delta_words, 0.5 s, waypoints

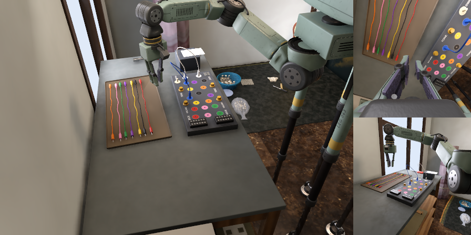R -101 537 901, 0 100 1, 81 -1 58, 15. Base. Camera 728, -3 63 78, 100 5 0

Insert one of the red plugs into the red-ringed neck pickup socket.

R left 41 down 137 near 66 cw 23 B500500500
